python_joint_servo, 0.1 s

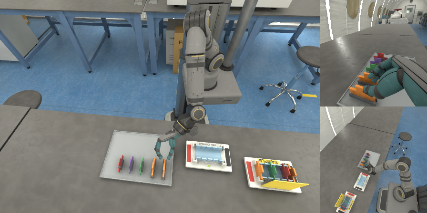R joints 58 28 41 124 57 -45 15, 501 -241 937, 74 -10 -67, -14 -99 0, 17, tips 13 24 105, 18 55 106, 4 54 106. Torso joints 541. Camera 723 -250 1576, -59 -1 -81, 2 100 -2
arm.servo_j([1.021, 0.487, 0.712, 2.169, 0.993, -0.786, 0.264])
arm.gripper.move(0.017)
arm.move_thumb(0.013, 0.024, 0.105)
arm.move_index(0.018, 0.055, 0.106)
arm.move_middle(0.004, 0.054, 0.106)
torso.move(0.541)

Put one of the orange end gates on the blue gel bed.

arm.servo_j([1.011, 0.515, 0.705, 2.154, 0.979, -0.797, 0.267])
arm.gripper.move(0.018)
